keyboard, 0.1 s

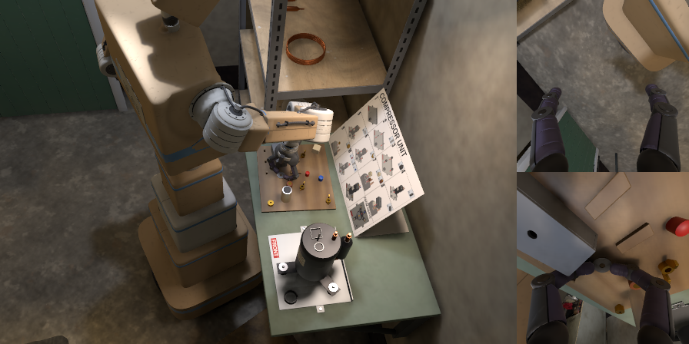R 134 1374 881, -11 99 -13, 79 0 -61, 20, tips 0 -19 130, 0 17 130. L -327 1539 1211, 3 100 8, -26 9 -96, 126, tips 0 74 146, 0 -73 147. Base. Camera 2181, 3 84 55, 100 -4 0

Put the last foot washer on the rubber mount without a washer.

R> r2 x15 thumb 0 2 0
